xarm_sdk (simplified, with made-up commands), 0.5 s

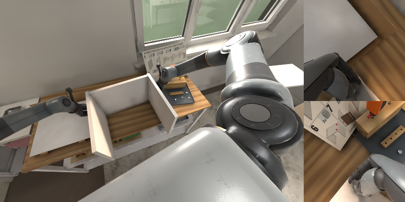R 585 -290 895, 29 74 -61, 11 -66 -74, 0, tips 17 53 120, 24 58 127, 6 60 126, -14 59 121. L 626 127 887, 4 -79 -61, -30 -59 75, 0, tips 16 -46 119, 24 -52 125, 6 -51 125, -13 -47 121. Base. Head -29 55. Camera 112 -36 1515, 50 -27 -82, -48 -88 0
right.set_servo_cartesian([585.0, -290.0, 894.9, -129.6, -16.0, -8.6])
right.set_gripper_position(0)
right.move_thumb(16.6, 52.8, 119.8)
right.move_index(24.4, 58.1, 126.8)
right.move_middle(5.6, 60.1, 126.2)
right.move_ring(-13.6, 58.7, 120.7)
left.set_servo_cartesian([625.5, 126.7, 886.9, 129.4, -14.8, -9.2])
left.set_gripper_position(0)
left.move_thumb(16.1, -45.6, 118.8)
left.move_index(23.9, -52.2, 125.4)
left.move_middle(5.6, -50.7, 125.0)
left.move_ring(-12.6, -47.4, 120.8)
base.move(0.0, 0.0, 0.0)
head.move(-28.6, 55.4)

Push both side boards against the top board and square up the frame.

right.set_servo_cartesian([572.9, -258.5, 889.2, -127.5, -15.0, -10.2])
right.set_gripper_position(4)
right.move_thumb(17.1, 48.8, 121.6)
right.move_index(23.3, 46.5, 123.2)
right.move_middle(5.6, 49.1, 123.2)
right.move_ring(-13.7, 58.6, 120.8)
left.set_servo_cartesian([631.3, 106.1, 886.4, 127.7, -15.4, -11.2])
left.move_thumb(17.4, -38.8, 121.9)
left.move_index(23.0, -44.8, 122.5)
left.move_middle(5.6, -44.5, 123.8)
left.move_ring(-13.0, -47.3, 120.8)
